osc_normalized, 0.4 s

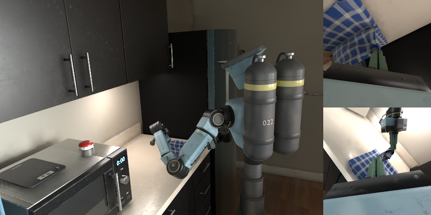R 256 252 1014, 28 93 -22, 64 -1 77, 3. L 373 393 1026, 57 -49 -66, 82 26 51, 2. Camera -1141 861 1678, 93 -27 -26, -30 -95 -7

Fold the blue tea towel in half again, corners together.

[0.255, -0.247, 0.426, 0.174, 0.187, -0.215, 1.00, 0.253, -0.234, 0.406, -0.080, -0.140, 0.041, 1.00]
